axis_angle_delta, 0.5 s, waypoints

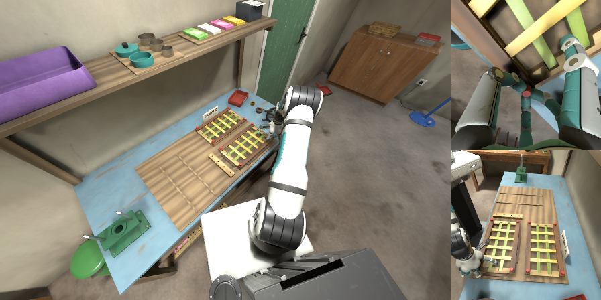R 598 -329 48, 1 0 -100, 48 -88 0, 11, tips 0 -13 131, 89 -29 145, 8 11 132, -7 11 132, -89 -29 145. Base. Camera 12 166 881, 56 -16 -81, -27 -96 0

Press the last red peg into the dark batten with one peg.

position: -0.2 0.1 -0.6; rotation: 0.78 0.61 -0.12 0.4; gripper: 0.0; thumb: 0.0 1.7 -1.5; index: 0.0 0.0 0.0; middle: -1.0 -1.5 -1.4; ring: 1.0 -1.3 -1.4; little: -0.1 0.0 -0.1
base: 0.0 0.0 0.0
